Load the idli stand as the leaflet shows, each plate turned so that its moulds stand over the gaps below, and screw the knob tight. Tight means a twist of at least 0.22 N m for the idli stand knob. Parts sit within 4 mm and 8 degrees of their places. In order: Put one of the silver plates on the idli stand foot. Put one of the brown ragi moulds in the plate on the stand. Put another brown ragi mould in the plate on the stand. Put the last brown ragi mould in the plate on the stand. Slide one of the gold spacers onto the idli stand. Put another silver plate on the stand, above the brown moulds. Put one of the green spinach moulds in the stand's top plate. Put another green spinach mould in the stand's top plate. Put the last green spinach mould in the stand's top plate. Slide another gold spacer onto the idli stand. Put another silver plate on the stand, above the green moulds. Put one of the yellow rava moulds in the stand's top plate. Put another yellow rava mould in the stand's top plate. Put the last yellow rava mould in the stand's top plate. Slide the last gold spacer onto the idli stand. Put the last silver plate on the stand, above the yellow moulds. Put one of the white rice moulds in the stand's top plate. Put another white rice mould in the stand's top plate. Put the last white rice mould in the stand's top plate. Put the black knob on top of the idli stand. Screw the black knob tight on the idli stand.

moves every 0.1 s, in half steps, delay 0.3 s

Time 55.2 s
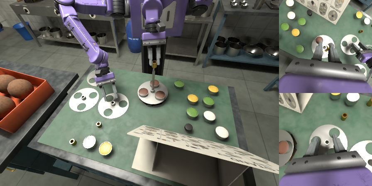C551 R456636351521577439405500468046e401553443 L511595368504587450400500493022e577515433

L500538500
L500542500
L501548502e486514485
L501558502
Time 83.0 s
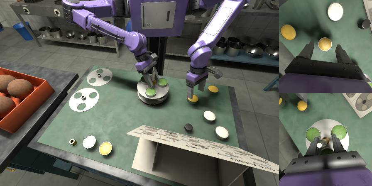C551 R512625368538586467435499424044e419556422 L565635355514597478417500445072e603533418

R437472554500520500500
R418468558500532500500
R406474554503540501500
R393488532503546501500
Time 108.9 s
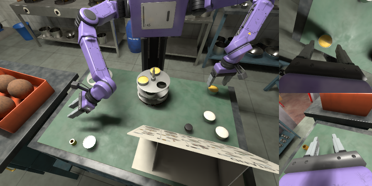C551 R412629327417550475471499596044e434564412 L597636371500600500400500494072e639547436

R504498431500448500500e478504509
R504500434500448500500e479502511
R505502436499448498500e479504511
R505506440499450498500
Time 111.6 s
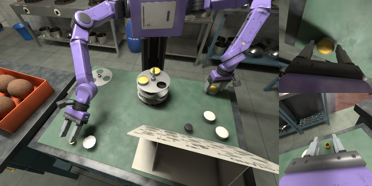C551 R415635299462550422410501544044e426568415 L597647371500600500400500494072e637551432

L500500500500500500460
L500500500500500500460
L500500500500500500490
L497492499500500500490
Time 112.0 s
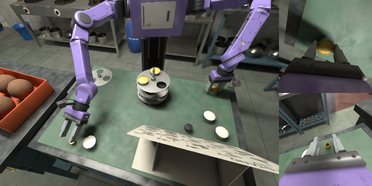C551 R415635299462550422410501544044e426568415 L597647371500600500400500494054e638551432

L494480499500500500490
L479460497
L459444495e485476495
L431436491e468470482
L407438487e450466470
L391440483e435464460
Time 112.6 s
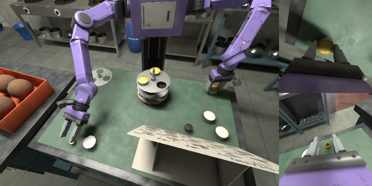C551 R415635299462550422410500544044e426568415 L596645371500600500400500494054e637550432

L383442483e427464458
L382444484e425466462
L383444486e421470464
L383442486e419472468
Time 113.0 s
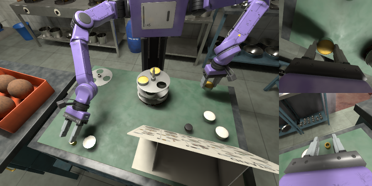C551 R415635299462550422410500544044e426568415 L583635368500600500400500494054e630544428

L384442488e416474472
L383442486e413478474
L382444489e411482478
L382446489e407488480
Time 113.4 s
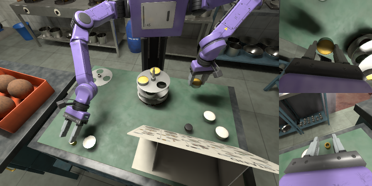C551 R415635299462550422410500544044e426567415 L563625365500600500400500494054e617539421

L380448490e405492484
L383454490e406498486
L391464492
L411480494
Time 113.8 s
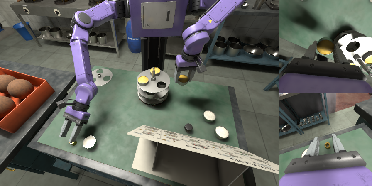C551 R415635299462550422410500544044e426568415 L544616362500600500400500494054e602536417

L439500496
L463510497
hold
hold
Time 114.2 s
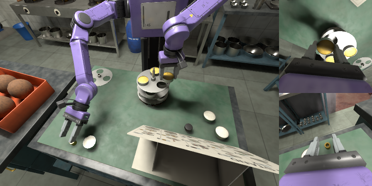C551 R415635299462550422410501544044e426567415 L525609361500600501400500494054e587536414

hold
hold
hold
hold
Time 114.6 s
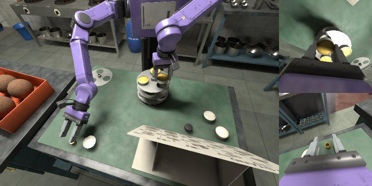C551 R415635299462550422410501544044e426568415 L521611360500600500400500494054e583537413

hold
R501522502499500503500 L500516500
R501546502 L500534500499500498500
R501562502 L500546500
R499558498e513544494 L500544500
R500542500 L500534500
R499526503 L501522502
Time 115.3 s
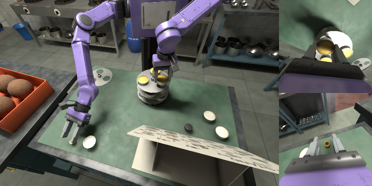C551 R415639300462550422410500544044e427569415 L521614360500600500400500494054e583538413

R499512503 L501512502
hold
R500502500
hold
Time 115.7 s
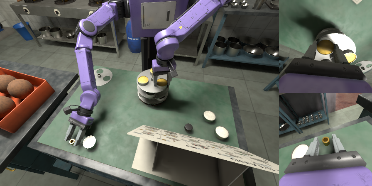C551 R415647299461550422410500544044e429575414 L521619360500600500400500494054e582540412

R500500500500500500460 L500502500500500500518
R500500500500500500460
R500500500500500500470
hold
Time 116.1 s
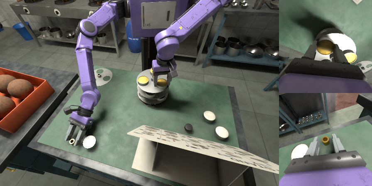C551 R415647299461550422410500544043e429576414 L521620360500600500400500494054e582540411

R501498502 L500496500
R504484502 L500484500
R510470508 L503466498496500500500
R527450521500498500500 L515448486486500500500
R549440538500496500500 L532438473476500499500
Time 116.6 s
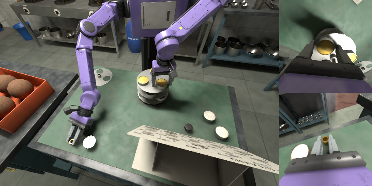C551 R415647299461550422410500544023e429576414 L521620360500600500400500494072e582540411

R572436554500494500500 L560458448468500499500e547470518
R586440566500492500500 L585488428467500500500e559486511
R597446572500492500500 L601516413467500500500e563504503
R600448574500492500500 L604528407467500500500e561510500
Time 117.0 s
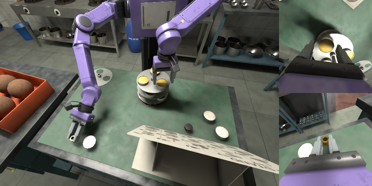C551 R418641302462550422410500543023e425569416 L522613358500600493400500494072e584536414

R602448576500492500500 L604532407466498498500e556514498
R600448577500492500500e483462525 L603532408466498498500
R600448577500492500500e490470518 L604534409466500498500
R602448576500494500500e495470515 L604536409466500498500
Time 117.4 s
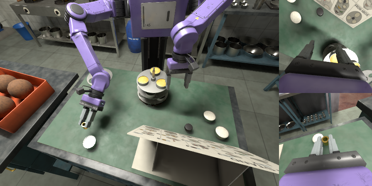C551 R433631314466550420408500539023e419560421 L538613345501597475400500494072e594535415

R602448576500494500500 L604538409466500498500
R602448576500494500500 L604538409466500498500
R600450577501492502500 L602538410466500498500
R600448577501492502500e521464499 L601536413465500501500
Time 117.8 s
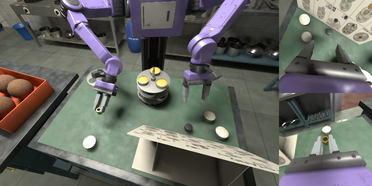C551 R449623328470549419406500535023e416554425 L555618330503590457400500493072e603538415

R600448577501492502500e526464496 L592540421467500500500
R601450578500494500500e532464492 L581542433469500500500
R603450577500494500500e540458489 L556542451478500499500
R603448577500494500500e549456488 L535538469486500500500
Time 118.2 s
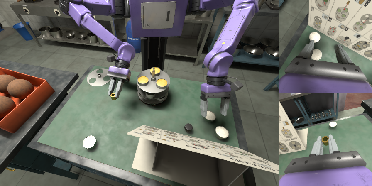C551 R466614341473549417405499531023e418547426 L572625316504580441400500493072e608544414

R602448576502492499500 L515524486
R600448577500492500500 L506512494
R601450578500492500500
R598452578500492500500e574446498
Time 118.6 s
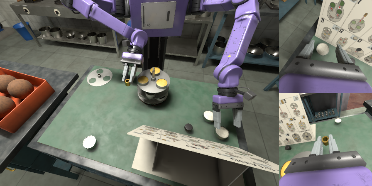C551 R482606354476549416404499527023e424541425 L584632307505572430400500493072e609550412

R591460570e572454498
R579472559502494499500
R558488544
R537498529
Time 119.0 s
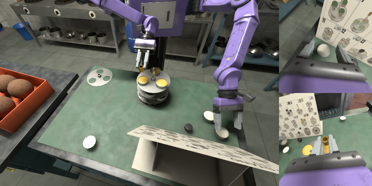C551 R498597367480549415403500522023e435532424 L584633306505570429400500493072e609551412

R520502516
hold
hold
R500500500
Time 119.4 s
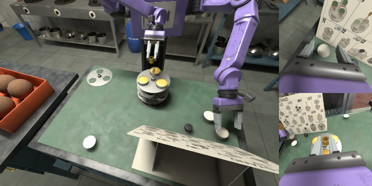C551 R509594376483550415402500520023e444527424 L585633306505570429400500493072e609551412

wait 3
R501500483
R503500467
R504500453e497522483
R505500452e497524483
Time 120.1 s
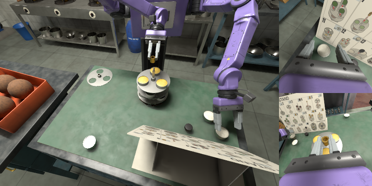C551 R510594377483550415402500520023e446527424 L584633306505570429400500493072e609551412

R504502465
R503504482
R500512496
R500520500
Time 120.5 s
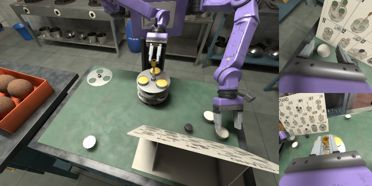C551 R511594369482550415402500520023e445529422 L584633306505570429400500493072e609551412

R500530500
R500538500
R500542500
R499546503e513522483
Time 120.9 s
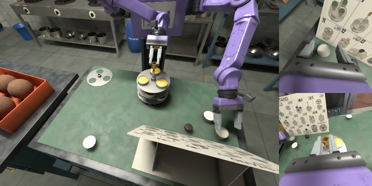C551 R511596368483550415402500520023e446531421 L584633306505570429400500493072e609551412

R499546503
R501546502
R500540500
R501532502
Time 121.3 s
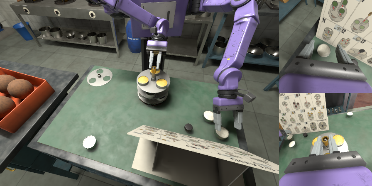C551 R511603368483550415402500520023e448533419 L584633306505570429400500493072e609551412

R500522500
R500516500
hold
R500506500500500500521
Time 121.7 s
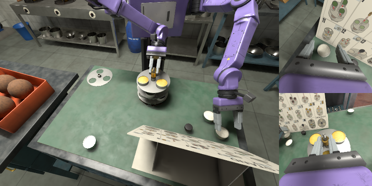C551 R511610368483550415402500520023e450536416 L585633306505570429400500493072e609551412

hold
R500502500
hold
hold
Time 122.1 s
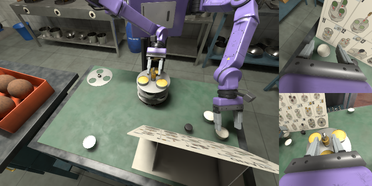C551 R511612368483550415402500520044e451537416 L584633306505570429400500493072e609551412

hold
R502490515e501496502
R505482530503504501500e507486507
R505472553504514500500e523468514
R500468571510526496500e535454523
R474476575514536496500e528450530
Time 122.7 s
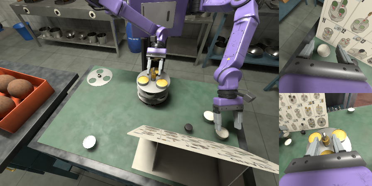C551 R511612368483550415402500520044e451537416 L584633306505570429400500493072e609551412

R443490571516542495500e506456532
R409512559516546492500e478470528
R385526550516548492503e454482524
R372536544517548489500e436492521
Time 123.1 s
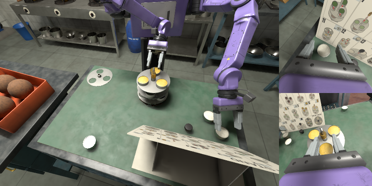C551 R511607379474554420405500531044e455531419 L585633306505570429400500493072e609551412

R368538542517548489500e424500522
R368538542516548488500e415504527
R369538544514548489500e411510532
R370540546513548487500e406518538
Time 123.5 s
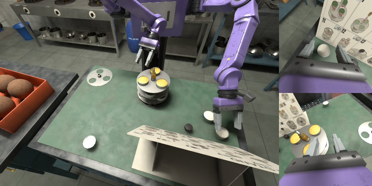C551 R494610387458562434416500554047e449527423 L584633306505570429400500493072e609551412

R373540546512548485500e400524544
R373540546511548484500e395530554
R375538545509548485500e391538563
R375538545509548485500e391548578
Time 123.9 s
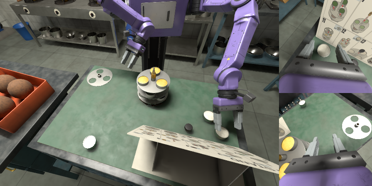C551 R472616393447570452433500574047e434528428 L585633306505570429400500493072e609551412

R377540549508548483500e392556591
R377540549507548484500e392572603
R381540548504546483500e401582614
R397542543505544485500e420588602
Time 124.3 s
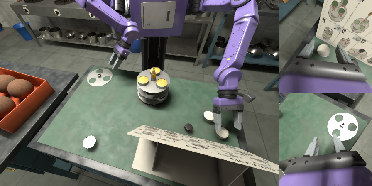C551 R451623400444578472455500589047e415534437 L584633306505570429400500493072e609551412

R416546536503538486500e440584589
R443544526502528492500e463568558
R466540517501516494500e481548533
R482526509
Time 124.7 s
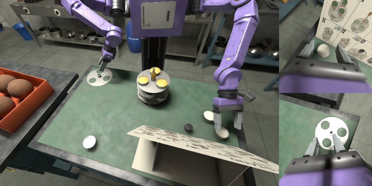C551 R431629407447584489480500598047e397547455 L584633306505570429400500493072e609551412

hold
hold
hold
hold
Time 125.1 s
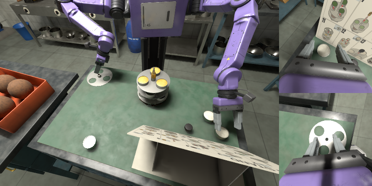C551 R424636410450587497492499600047e392557463 L584633306505570429400500493072e609551412

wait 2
R500524500500502500500
R500548500
R500562500498502501500
R500558500
R500542500
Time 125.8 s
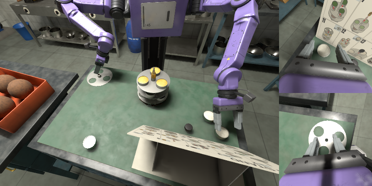C551 R423637411450586497493500600047e392557463 L584633306505570429400500493072e609551412

R501528502499500498500
hold
hold
hold
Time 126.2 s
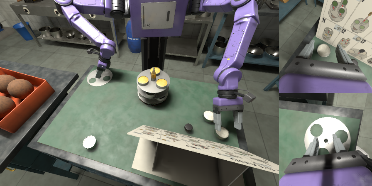C551 R423647410449586497494500600047e394557457 L584633306505570429400500493072e609551412

hold
R500500500
R500500500500500500460
R500500500500500500460
R500500500500500500464
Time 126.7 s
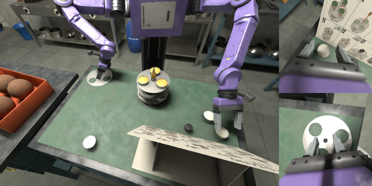C551 R423648411450586497494500600047e394557456 L584633306505570429400500493072e609551412

hold
R502492499e495504508
R503476498
R516456492500496500500
R534434483500490500500
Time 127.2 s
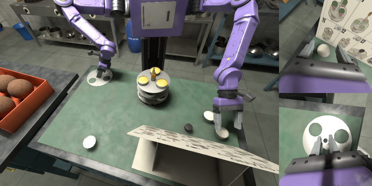C551 R423648411450586497494500600023e394557456 L584633306505570429400500493072e609551412

R556420472500484500500
R575412462501480502500e543426447
R590412455501478502500e555420437
R598412453500478500500e564422436
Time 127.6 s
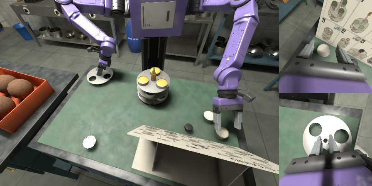C551 R426641409450587495491500600023e394555457 L584633306505570429400500493072e609551412

R602414453500478500500e568426443
R602414453499478498500
R602416453500478500500
R603416450499478498500
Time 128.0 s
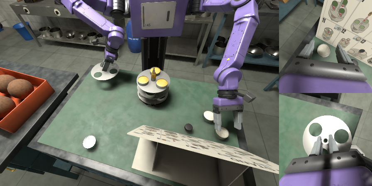C551 R441626402451586489479500598023e403543448 L584633306505570429400500493072e609551412

R603416450500478500500
R605416449499478498500e573458466
R604418447499478498500e571466467
R605422446499478498500e571472467
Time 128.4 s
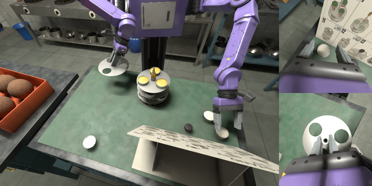C551 R458612395452586483466500594023e415531441 L584633306505570429400500493072e609551412

R609432444500478500500e581478464
R614448438500476500500
R620466435500476500500
R622480431499476498500
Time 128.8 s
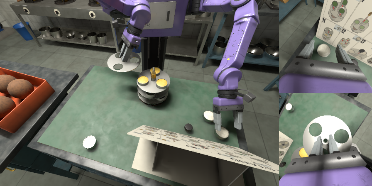C551 R475599386455586477455500589023e428524435 L584633306505570429400500493072e609551412

R617492434499478498500e590520448
R602502441499480498500e579528453
R578510456499486498500
R552514470499490498500
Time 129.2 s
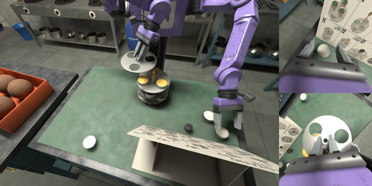C551 R495593376458586472444499583023e444523428 L585633306505570429400500493072e609551412

R529512482
hold
hold
hold
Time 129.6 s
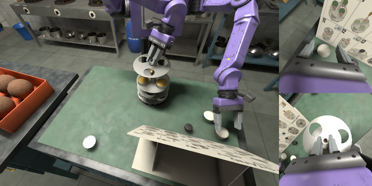C551 R508595369461587469437499578023e456527422 L585633306505570429400500493072e609551412

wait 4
R504500500498500501500
R508502497498498501500
R508510497
R504518500 L501504502
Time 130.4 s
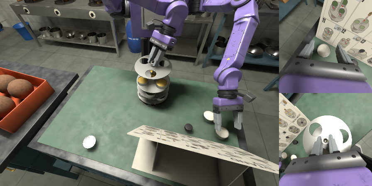C551 R509595369461587468437500577023e457528421 L584633306505570429400500493072e609551412

R500528500 L499524503
R498536501 L499546503e496528490
R500542500 L498560501502502499500e494538487
R500544500 L500558500
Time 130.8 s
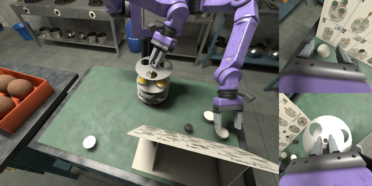C551 R510597368461586468436500577023e458528421 L585633306505570429400500493072e609551412

R501534502 L500544500
R500524500e498516489 L500528500
R500510500
L500504500
